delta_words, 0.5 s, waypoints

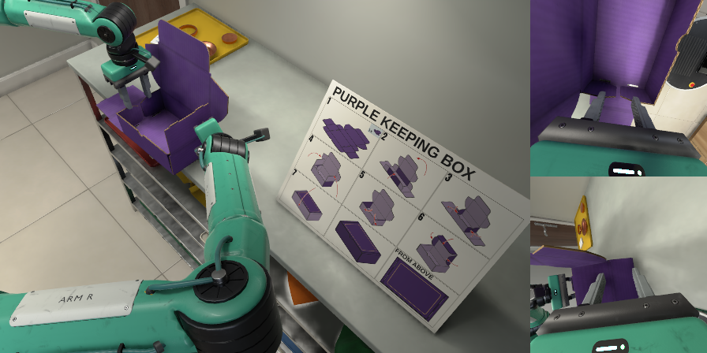R -120 710 676, -23 59 78, 46 77 -45, 50. L -323 724 833, 0 100 0, -69 0 -72, 49. Base. Camera 802, 0 78 62, 100 0 0

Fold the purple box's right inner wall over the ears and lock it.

R left 35 down 12 away 35 tipnear 11 cw 1 tipright 12 open 1 L down 11 near 1 tipnear 1 open 1 B500500500
